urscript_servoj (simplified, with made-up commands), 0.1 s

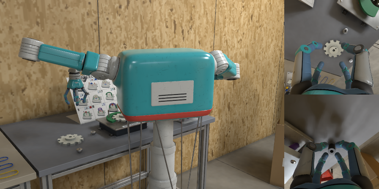R joints 52 55 -64 85 74 -77 109, 485 -341 877, -1 -1 -100, 33 -94 1, 29, tips 0 -22 123, 22 0 123, 0 21 123, -22 0 123. L joints 59 106 -69 138 -86 72 -37, 282 400 1041, -1 0 -100, 10 -100 -1, 66, tips 0 40 123, 39 0 123, 0 -39 123, -40 0 123. Torso joints 536. Base. Camera -1334 424 1494, 94 -23 -25, -23 -97 0
right: servoj([0.9077, 0.9676, -1.1189, 1.4787, 1.2951, -1.3418, 1.9055])
right: rq_move(196)
right: set_thumb([0.000, -0.022, 0.123])
right: set_index([0.022, 0.000, 0.123])
right: set_middle([0.000, 0.021, 0.123])
right: set_ring([-0.022, 0.000, 0.123])
left: servoj([1.0341, 1.8420, -1.1991, 2.4015, -1.5000, 1.2518, -0.6526])
left: rq_move(122)
left: set_thumb([0.000, 0.040, 0.123])
left: set_index([0.039, 0.000, 0.123])
left: set_middle([0.000, -0.039, 0.123])
left: set_ring([-0.040, 0.000, 0.123])
set_torso([0.536])
set_base([0.000, 0.000, 0.0000])

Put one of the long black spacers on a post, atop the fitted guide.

right: servoj([0.9017, 0.9629, -1.1201, 1.4716, 1.2894, -1.3344, 1.9031])
right: rq_move(216)
right: set_thumb([0.000, -0.017, 0.123])
right: set_index([0.017, 0.000, 0.123])
right: set_middle([0.000, 0.016, 0.123])
right: set_ring([-0.017, 0.000, 0.123])
left: rq_move(121)
set_base([0.000, 0.000, -0.0006])
